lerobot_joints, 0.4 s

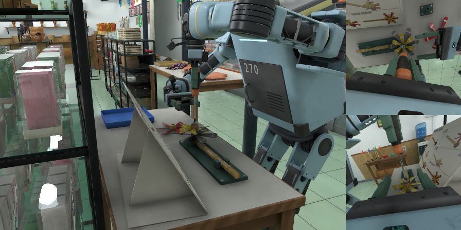R joints 45 49 -52 113 -39 38 -93, 379 -60 151, 2 100 0, 100 -2 1, 70. L joints 123 14 -92 108 102 -89 70, 380 0 244, 2 2 -100, -40 -92 -2, 29. Torso joints 462. Base. Camera 800 932 432, -32 -90 -29, -94 34 -2
{"right_j1.pos": 44.9, "right_j2.pos": 49.5, "right_j3.pos": -51.9, "right_j4.pos": 113.2, "right_j5.pos": -38.5, "right_j6.pos": 38.5, "right_j7.pos": -92.6, "right_grip.pos": 63, "left_j1.pos": 123.2, "left_j2.pos": 14.4, "left_j3.pos": -91.6, "left_j4.pos": 108.0, "left_j5.pos": 102.1, "left_j6.pos": -88.6, "left_j7.pos": 69.6, "left_grip.pos": 26, "t1.pos": 461.9, "forward.pos": 0.0, "left.pos": 0.0, "turn_left.pos": 0.0}

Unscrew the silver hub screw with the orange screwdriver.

{"right_j1.pos": 45.1, "right_j2.pos": 49.5, "right_j3.pos": -51.9, "right_j4.pos": 113.2, "right_j5.pos": -38.5, "right_j6.pos": 38.4, "right_j7.pos": -92.4, "right_grip.pos": 63, "left_j1.pos": 126.4, "left_j2.pos": 15.0, "left_j3.pos": -95.3, "left_j4.pos": 108.6, "left_j5.pos": 104.4, "left_j6.pos": -84.6, "left_j7.pos": 119.7, "left_grip.pos": 0, "t1.pos": 461.2, "forward.pos": -0.1, "left.pos": -0.2, "turn_left.pos": 0.0}
